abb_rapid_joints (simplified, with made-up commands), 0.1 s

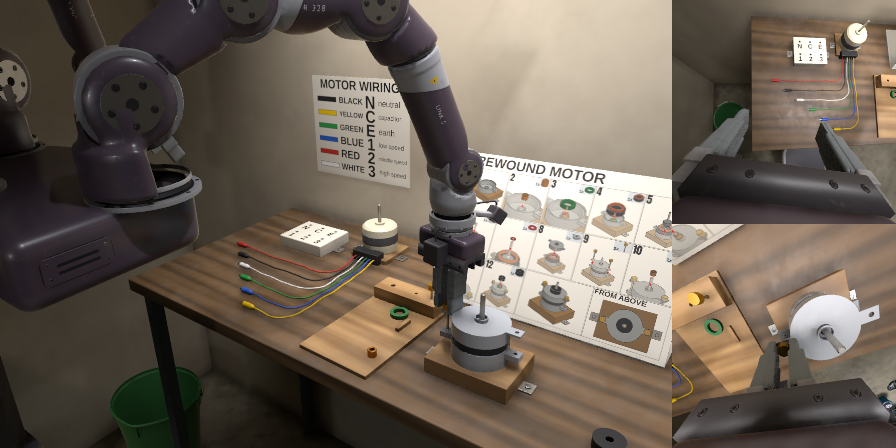R joints 28 53 28 74 0 25 167, 441 -389 111, -1 1 -100, -26 -97 -1, 17. L joints 22 3 39 122 117 19 31, 402 256 293, 48 -11 -87, -22 -98 1, 94. Torso joints 881. Base. Camera -279 -745 571, 72 58 -37, 61 -79 -5
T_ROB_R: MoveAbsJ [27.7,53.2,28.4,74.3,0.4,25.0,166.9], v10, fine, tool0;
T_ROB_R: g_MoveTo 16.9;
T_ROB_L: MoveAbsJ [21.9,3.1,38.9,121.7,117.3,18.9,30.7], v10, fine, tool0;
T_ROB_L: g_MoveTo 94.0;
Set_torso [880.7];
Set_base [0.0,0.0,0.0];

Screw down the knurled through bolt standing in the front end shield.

T_ROB_R: MoveAbsJ [27.8,53.3,28.3,74.1,0.4,25.2,166.8], v10, fine, tool0;
T_ROB_R: g_MoveTo 26.9;
Set_base [0.1,-0.1,0.0];
